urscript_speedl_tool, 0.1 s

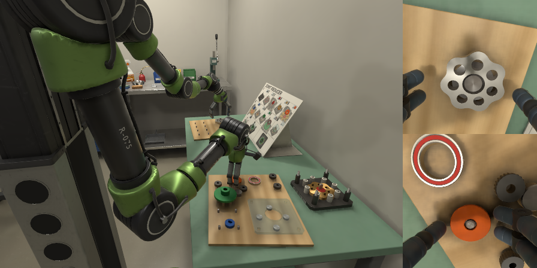R 116 486 672, 0 100 0, -36 0 -93, 50, tips 0 -34 145, 12 33 147, -12 33 147. L 110 451 1310, 0 100 0, 98 0 22, 94, tips 0 55 145, 12 -56 147, -12 -55 147. Base. Camera 515, -1 41 91, 100 3 0

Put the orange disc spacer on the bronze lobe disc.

speedl(in_tool([0.006, -0.003, 0.009, 0.00, 0.00, 0.00]), a=5) # right
rq_move(152) # right
set_thumb([0.000, 0.000, 0.000]) # right
set_index([0.000, 0.000, 0.000]) # right
set_middle([0.000, 0.000, 0.000]) # right
speedl(in_tool([0.000, 0.000, 0.000, 0.00, 0.00, 0.00]), a=5) # left
rq_move(65) # left
set_thumb([0.000, 0.000, 0.000]) # left
set_index([0.000, 0.000, 0.000]) # left
set_middle([0.000, 0.000, 0.000]) # left
set_base([0.000, 0.000, 0.00])
